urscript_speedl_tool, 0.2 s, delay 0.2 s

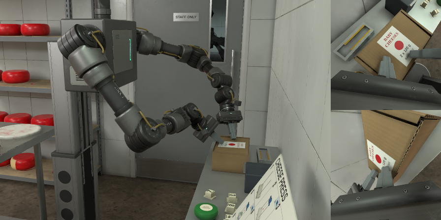R 246 474 1378, 73 65 21, -63 76 -19, 0. L 313 472 1431, 14 81 -57, -97 1 -22, 0. Base. Camera 571, 0 24 97, 100 0 0

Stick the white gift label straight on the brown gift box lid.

speedl(in_tool([0.011, -0.077, -0.064, 0.04, 0.04, -0.01]), a=5) # right
rq_move(162) # right
speedl(in_tool([0.061, 0.001, -0.108, 0.02, 0.05, 0.01]), a=5) # left
rq_move(162) # left
set_base([0.000, 0.000, 0.00])
